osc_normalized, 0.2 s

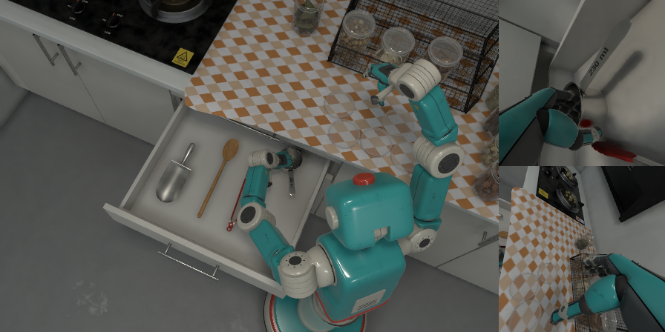R 366 -128 551, 0 0 -100, 100 0 0, 63, tips 10 -8 81, 14 69 82, 3 70 83, -8 70 80, -19 69 68. L 444 12 39, 21 -3 -98, 13 99 -1, 29, tips 10 -11 82, 14 -51 83, 3 -51 83, -9 -51 81, -18 -53 72. Camera -41 340 1417, 35 -15 -92, -35 -94 2

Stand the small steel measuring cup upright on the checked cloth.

[0.000, 0.000, 0.000, 0.000, 0.000, 0.000, -1.00, 0.000, 0.000, 0.000, 0.000, 0.000, 0.000, 0.000, 0.000, 0.000, 0.000, 0.000, 0.000, 0.000, 0.000, 0.000, 0.002, -0.001, -0.002, 0.000, 0.000, 0.000, 0.07, 0.000, 0.000, 0.000, 0.000, 0.000, 0.000, 0.000, 0.000, 0.000, 0.000, 0.000, 0.000, 0.000, 0.000, 0.000]
